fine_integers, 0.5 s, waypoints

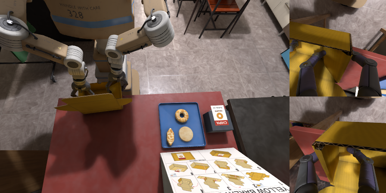R 410 -101 25, 30 -17 -94, -4 98 -19, 46, tips 0 -31 146, 0 32 147. L 367 96 49, 30 -12 -95, -26 94 -20, 58, tips 0 35 146, 0 -40 147. Base. Camera 713 211 800, -37 6 -93, 5 100 5
40987,-10112,2511,-1040,28313,-2610,4643,0,-3090,14627,0,3213,14666,36666,9602,4863,-4219,28188,-2329,5817,0,3489,14622,0,-3988,14720,0,0,0

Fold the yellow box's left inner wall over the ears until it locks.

40950,-9884,1861,-1048,28334,-2649,7159,0,-3066,14622,0,5714,14861,36894,10192,3663,-2843,28359,-1100,3873,0,2651,14539,0,-2662,14553,-31,7,1
